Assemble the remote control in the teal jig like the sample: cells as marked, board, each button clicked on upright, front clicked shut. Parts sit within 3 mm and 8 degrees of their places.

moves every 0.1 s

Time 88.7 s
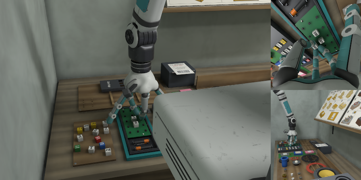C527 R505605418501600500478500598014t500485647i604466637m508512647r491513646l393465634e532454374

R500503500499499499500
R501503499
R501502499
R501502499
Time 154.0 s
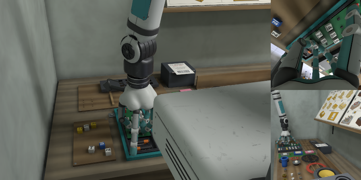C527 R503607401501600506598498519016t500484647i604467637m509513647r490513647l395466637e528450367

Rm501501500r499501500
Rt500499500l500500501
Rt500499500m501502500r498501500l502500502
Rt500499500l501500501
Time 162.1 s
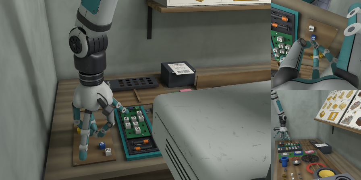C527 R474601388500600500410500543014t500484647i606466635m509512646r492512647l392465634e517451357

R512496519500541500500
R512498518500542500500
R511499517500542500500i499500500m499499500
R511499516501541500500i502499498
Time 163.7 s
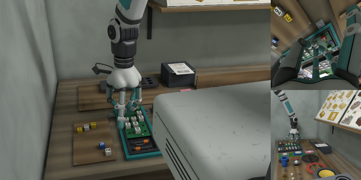C527 R492603421500600499597500524014t500485647i603466637m508512646r491512647l392465634e527457374

R502506502
hold
hold
hold
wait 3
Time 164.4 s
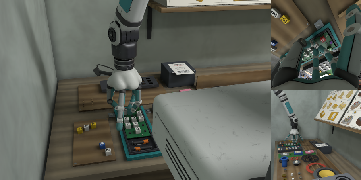C527 R493605422500600500598500521014t500485647i603466636m508512646r491512647l392465634e527458375

R502501498499504502500
R502503497499506504500
R502503497499504503500m500498499r500496498
R501502498
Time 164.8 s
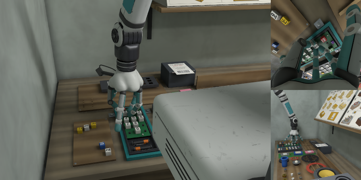C527 R493606421496600498599504515014t500485647i603466636m508512646r491512647l392465634e527458376

R500502500
R500502500
R501501499
hold
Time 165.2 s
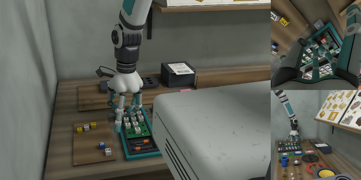C527 R493607421496600498599504515014t500484647i603466636m508512646r491511646l392465634e527459376

hold
hold
hold
Rt500502499m500499500r501499500
Rt500499500m500499500r500499500
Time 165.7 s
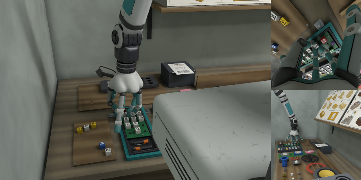C527 R493607421496600498599504515014t500484647i603466636m509512646r491512647l392465634e527459376

Rm500501500r499500500
Rt500499500m501501500r499501500
hold
Rt500499500m501502500r499501500
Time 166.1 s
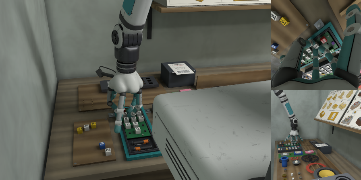C527 R493607421496600498599504515017t500483647i603466636m509513646r490512647l392465634e527459376

Ri502499499m501501500r499502500l499500499
Ri505498496l497499497
Ri506498496
R501497499
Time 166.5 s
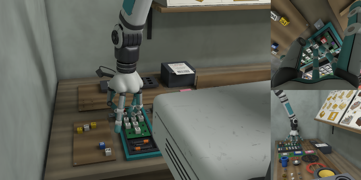C527 R493607421496600498599504515019t500482647i608465633m510514646r489514647l392465634e527459376

R501494499
R501490499i501500499
R501491500i502500498
R501495500i503499497
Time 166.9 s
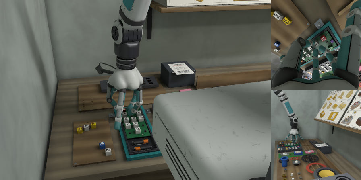C527 R493604421496600498599504515019t500482647i609465632m510514646r489514647l392465634e528457375

hold
hold
Ri503499497
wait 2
R507498500502500494500
R512498502503500488500
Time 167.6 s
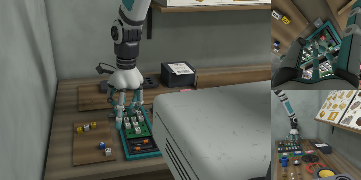C527 R494604421500600499599500515019t500482647i611464631m510514646r489514647l392465634e527457374

R509500502502500491500
R504503500501500496500
R502505499
R502507499t500499500
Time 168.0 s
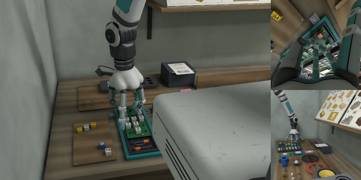C527 R496605422508600502599492515018t500484646i611464631m510514646r489514647l392465634e526458374

R502506499
Rt500497502
R503505499t500496502
Rt500495503
R503504499t500493503m501502500r499501499
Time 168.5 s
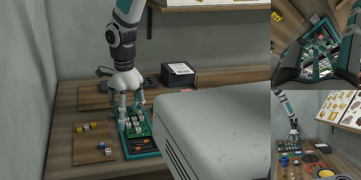C527 R496605422508600502599492515018t500485645i611464631m510514646r489514647l392465634e525459375

R503499499t500492504r499501500
R502493498t500491504
R500490494500500500500r500501500
R497489488t500498501
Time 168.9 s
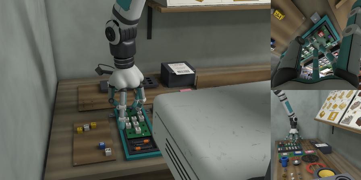C527 R496602421508600501599492515025t500476648i611464631m511516646r489515647l392465634e526457373

R494492476500499501500t500503499
R490495465500498502500t500504498
R486498455500497503500
R484498450499496503500
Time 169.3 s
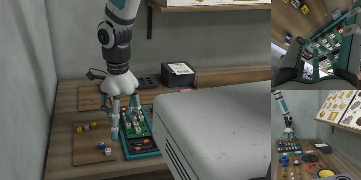C527 R490601404505600502598495518023t500480647i611464631m511516646r489516646l392465634e524452366

R484499448499496503500
R485500448499497504500
R487502455499497503500
R489505465499498502500
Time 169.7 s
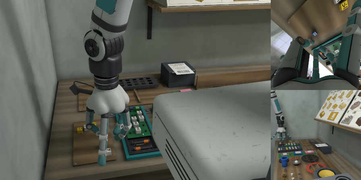C527 R484602383501600501597499524023t500480646i611464631m511516646r489516646l392465634e520448355

R494508478499499502500
R498509490
R500506497
R500502499
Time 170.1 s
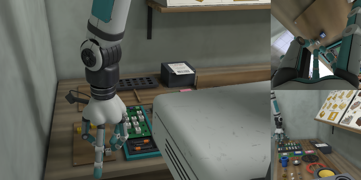C527 R482605379500600500597500524023t500480646i611464631m511516646r489516646l392465634e517449354

hold
hold
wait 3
R503504502500499500500
R504510505500498500500
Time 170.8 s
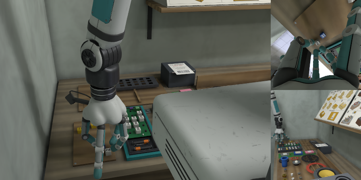C527 R482605379500600500597500524023t500480646i611464631m511516646r489516646l392465634e517450355

R503512504
R502510501
R501505499500500500500
R501501499
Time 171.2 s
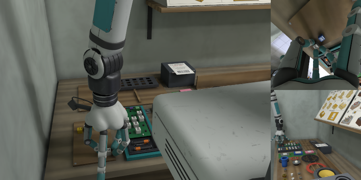C527 R483610380500600500597500526023t500480646i611464631m511516646r489516646l392465634e515453357

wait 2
Rt500501500m500499500r501499500l495498495
Rt500505500m498496500r503496500
hold
Rt500505500m497496500r503496500
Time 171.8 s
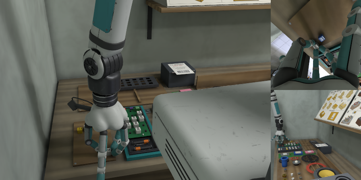C527 R483610380500600500597500526017t500484647i611464631m510514647r491513647l391465633e514453357

Rt500501500m497496500r503496500
Rt500502499i501500499m499498499r501498499
R501498500t500503498i499500501m499498498r501498498l498499498
R501491500i498501502l500500499
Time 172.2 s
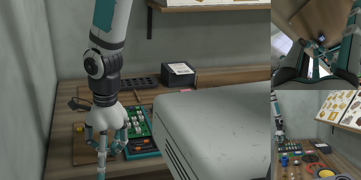C527 R483610380500600500597500526015t500484647i610464632m509512647r491512647l391465633e515453357

R501484500500497500500
R503481505500482500500i498501501l500500499
R505482511500467499500
R506486515501460499500
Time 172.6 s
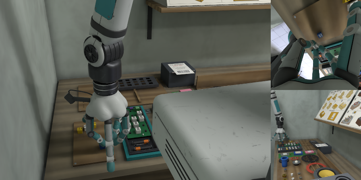C527 R484604382500600500590500543015t500484647i608465634m509512646r491512646l395466636e519449356

R507492515501458499500i496501503l497499497
R507495514501457499500
R506496513501457499500
R506497512501458500500
